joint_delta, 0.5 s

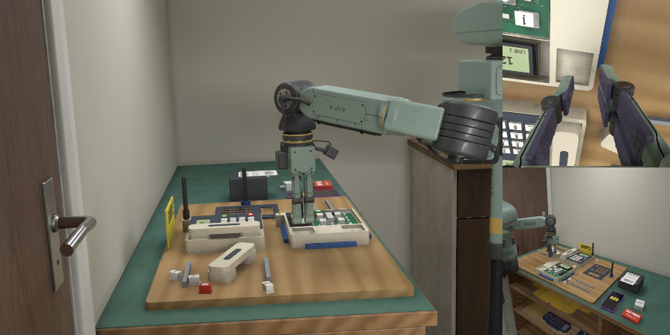R joints -73 100 76 119 74 97 125, 625 87 90, 0 -1 -100, -14 99 -1, 28. Torso joints 596. Base. Camera 745 1412 436, -1 -98 -18, -100 2 -5

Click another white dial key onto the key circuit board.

R455494533309546517662500 T499 B500500500
